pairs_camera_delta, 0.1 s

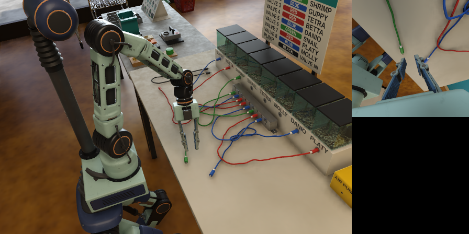R 62 114 1181, 15 93 33, 99 -17 3, 30. Base. Camera 929, -10 -77 -63

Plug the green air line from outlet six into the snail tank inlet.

position x=-24 y=+20 z=+23 rotation rx=+0.4 ry=+3.8 rz=+4.0
